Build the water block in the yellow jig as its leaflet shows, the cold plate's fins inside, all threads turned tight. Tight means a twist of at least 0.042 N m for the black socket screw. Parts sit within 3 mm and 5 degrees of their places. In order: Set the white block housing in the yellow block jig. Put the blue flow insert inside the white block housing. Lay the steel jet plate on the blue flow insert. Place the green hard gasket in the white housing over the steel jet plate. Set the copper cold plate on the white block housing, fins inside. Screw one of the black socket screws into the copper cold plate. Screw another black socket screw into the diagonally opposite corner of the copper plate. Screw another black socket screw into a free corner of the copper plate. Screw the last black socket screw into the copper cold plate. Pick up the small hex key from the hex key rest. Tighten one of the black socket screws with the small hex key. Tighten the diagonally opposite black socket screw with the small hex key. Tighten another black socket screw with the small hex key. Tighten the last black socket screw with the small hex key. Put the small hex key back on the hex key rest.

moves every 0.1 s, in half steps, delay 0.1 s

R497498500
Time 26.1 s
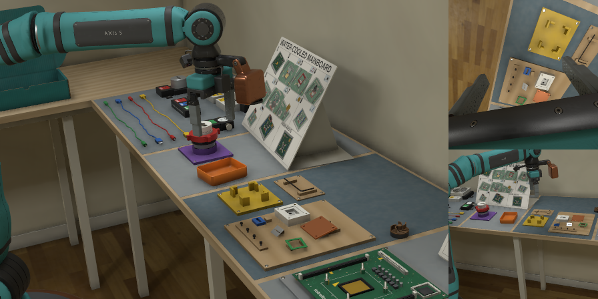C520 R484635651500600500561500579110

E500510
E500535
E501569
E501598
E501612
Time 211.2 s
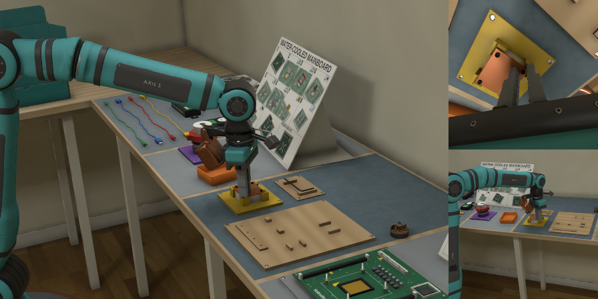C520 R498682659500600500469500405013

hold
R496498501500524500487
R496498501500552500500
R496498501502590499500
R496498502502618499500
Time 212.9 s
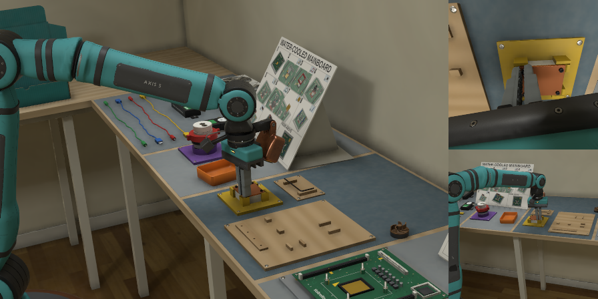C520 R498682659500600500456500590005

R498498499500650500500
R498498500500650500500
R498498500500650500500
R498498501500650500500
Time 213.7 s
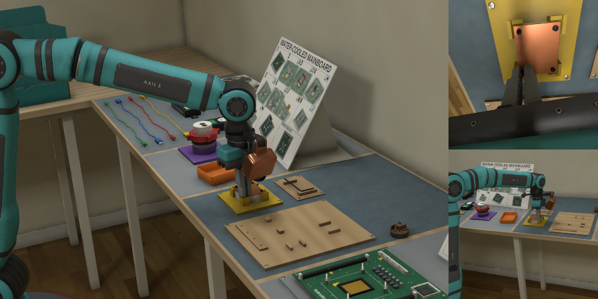C520 R498682659500600500595500531005

R498498500500650500500
R498498500500650500500
R498498500500650500500
R497498499500650500500
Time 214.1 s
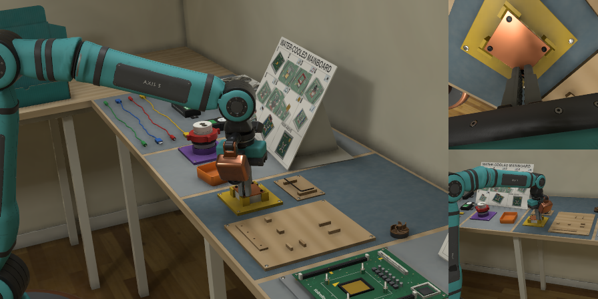C520 R498682659500600500593500462005

R497498499500636500500
R497498500501616501500
R497498501502568501500
R497498501500510500510
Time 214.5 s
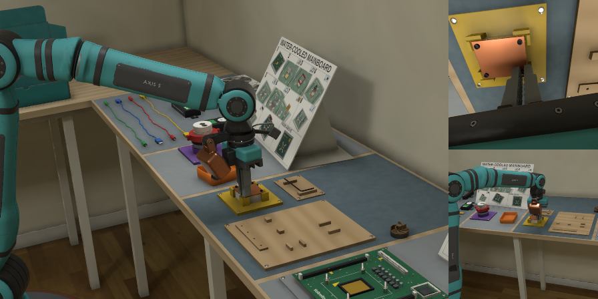C520 R498682659500600500542500409005

R497496501500446500508
R498496499500398500500
R498496499500370500500
R498496499500356500500
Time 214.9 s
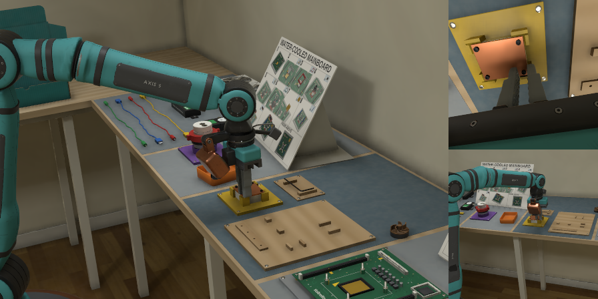C520 R498682659500600500550500413013

R497496500500352500500
R497496500500350500500
R497498499500352500500
R498498499500352500500
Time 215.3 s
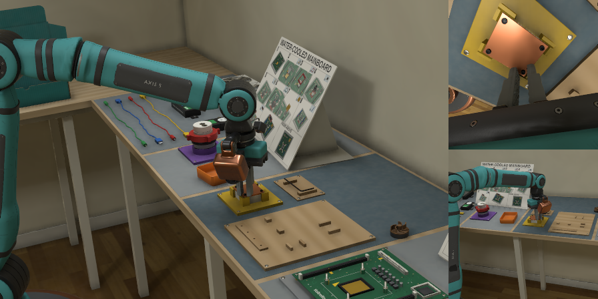C520 R498682659500600500599500484013

R496498500500352498500
R496496499500350498500
R496496501501350498500
R498496499500350500500
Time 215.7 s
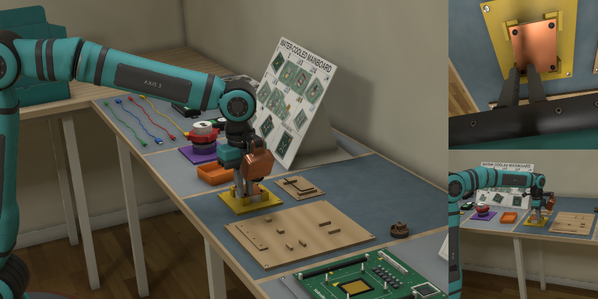C520 R498682659500600500580500559013

R499498499500350500500
R499498498500350500500
R497498499502350499500
R498496500502350500500
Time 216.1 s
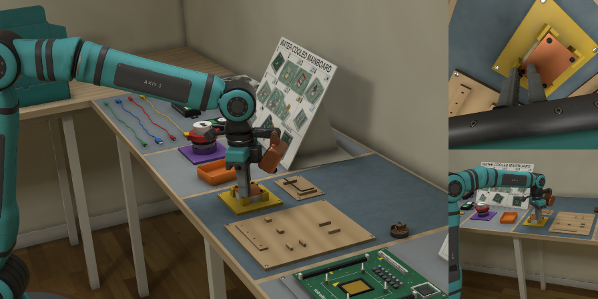C520 R498682659500600500523500597013

R498496500500352500500
R498496500500352500500
R498498499500352500500
R497498501500350500500
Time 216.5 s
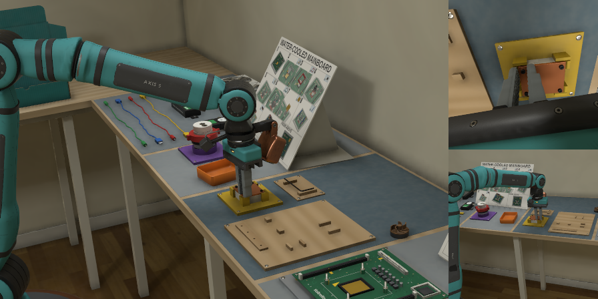C520 R498682659500600500446500584013

R497498500500350500500
R497496499500350500500
R497496499500350500500
R498496498500350500500
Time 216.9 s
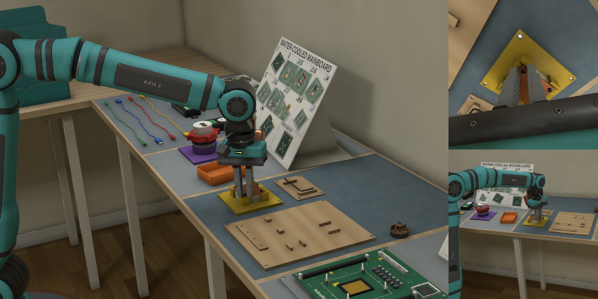C520 R498682659500600500402500519013

R498498500500350500500
R498498500500352500500
R497498501500358500500
R497496500500376500500
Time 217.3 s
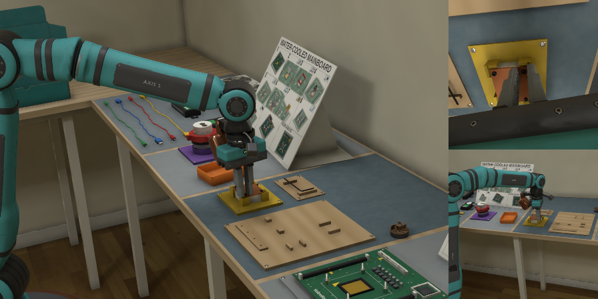C520 R498682659500600500419500442013

R497496500500402500500
R497496499500438500500
hold
hold
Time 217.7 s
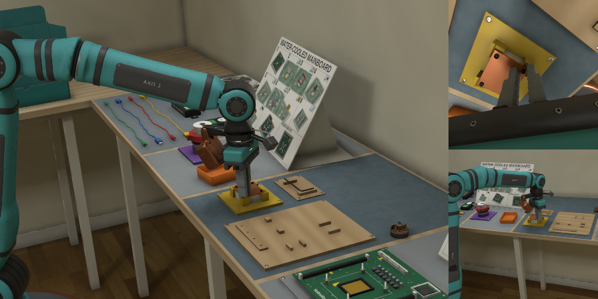C520 R498682659500600500465500406013

hold
hold
R498498501500524500487
R497498499500552500500
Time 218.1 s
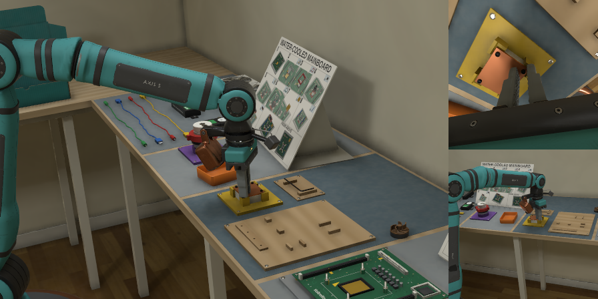C520 R498682659500600500468500405012

R497498499500590500500
R497498499500618500500
R497498499500638500500
R497498500500646500500
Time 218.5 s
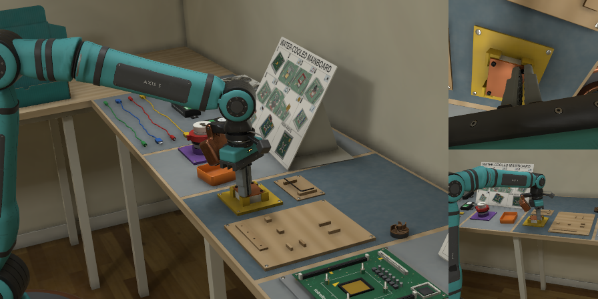C520 R498682659500600500423500436005

R497498500500650500500
R498498499500650500500
R498498499500650500500
R498498500500648500500
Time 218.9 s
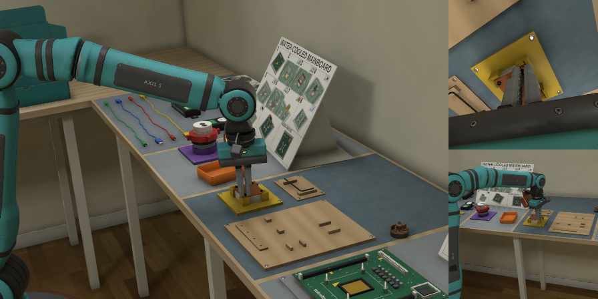C520 R498682659499600500400499501005

R498498500500648498500
R498498501499648498500
R497498499499650498500
R497498500500650500500
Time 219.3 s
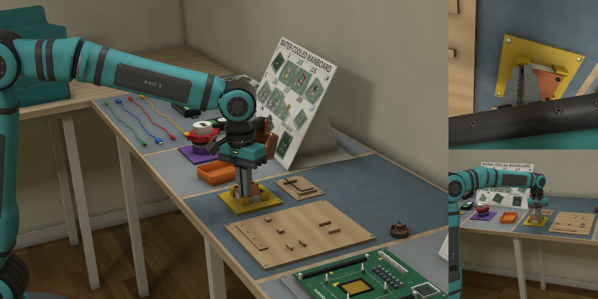C520 R498682659500600500439500579005

R497498500500650500500
R497498501500650500500
R498498499500650500500
R498498500500650500500
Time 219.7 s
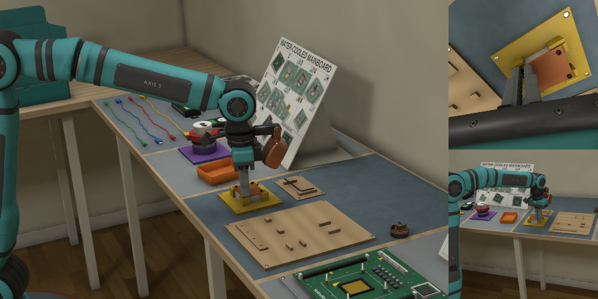C520 R498682659500600500514500599005

R498498500500650500500
R498498501498650501500
R497498499498650501500
R497498500500650500500
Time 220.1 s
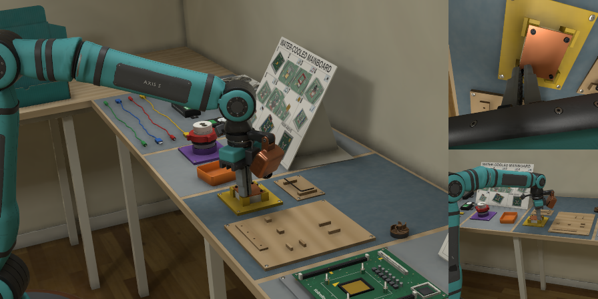C520 R498682659500600500575500566005

R497498500500650500500
R497498501500650500500
R498498502500650500500
R498498500500650500500
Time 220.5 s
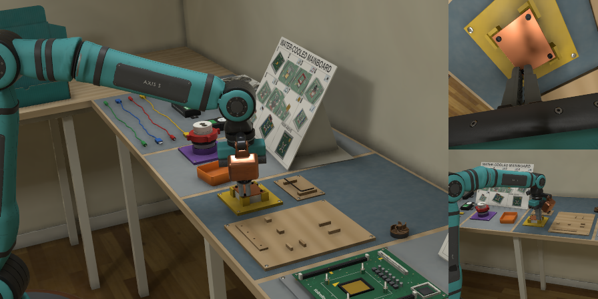C520 R498682659500600500598500482005

R498498500500650500500
R497498499500650500500
R497498499500638500500
R497498500500618500500
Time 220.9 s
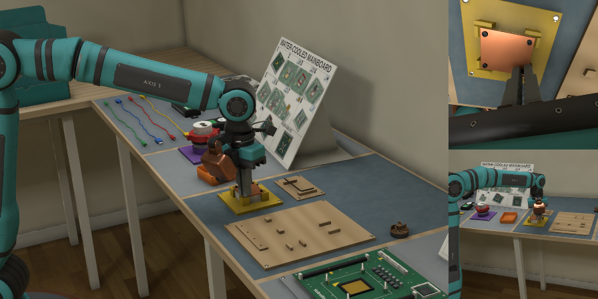C520 R498682659500600500563500422005

R497498501500584500500
R497498501500548500510
R498498499500522500508
hold
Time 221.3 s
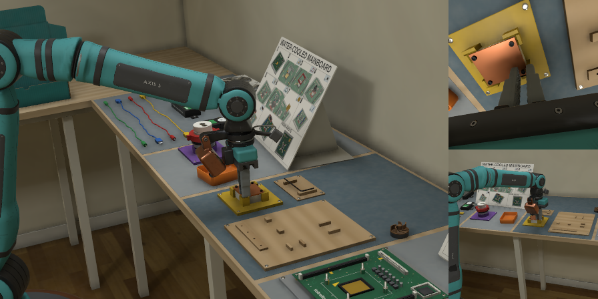C520 R498682659500600500523500403014

hold
hold
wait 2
R505480503499486496500
R517466506498470491500
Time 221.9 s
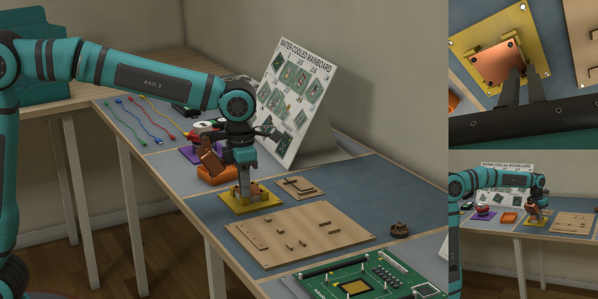C520 R498682659500600500522500402013

R534464512493444484500
R547476517489424480500
R556490522487408476500
R561494525486402473496
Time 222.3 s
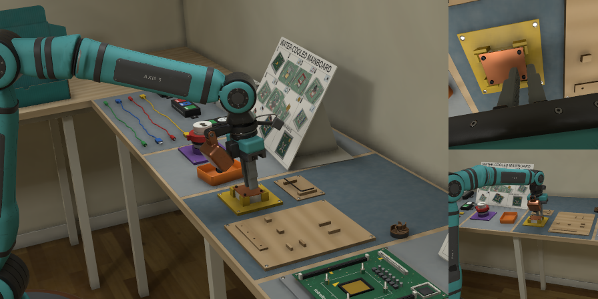C520 R505678661509600497554492416013

R562494525487400473500
R563492525486400470500
R563494524487400471500
R561494526485400471500
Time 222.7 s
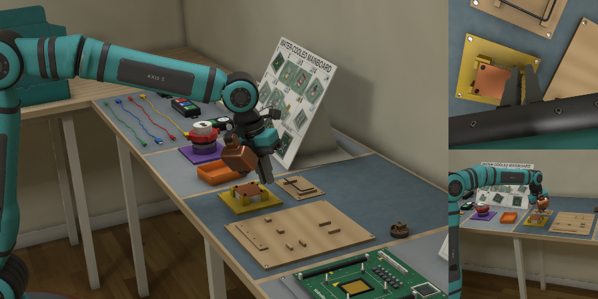C520 R514677665523597499584479450007

R561494528486400471500
R560496528486402471500
R556508528488406472500
R551522523489416475500
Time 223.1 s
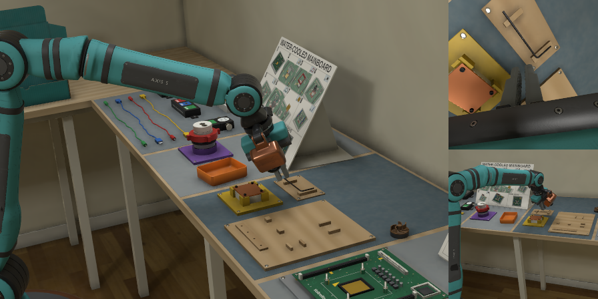C520 R523677669536593508593464502007

R535534517492440481500
R518540510494464489500
R505530504
R499516502
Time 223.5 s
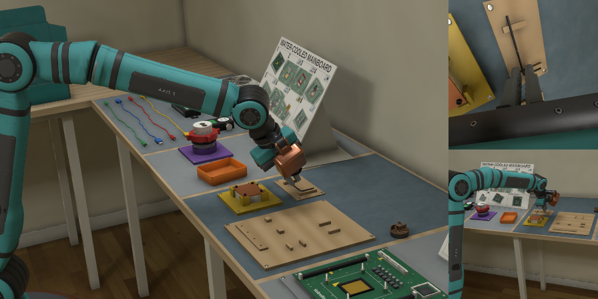C520 R529682672540590516584457533007

hold
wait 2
R502506501
R506512502502502501500
R507518503
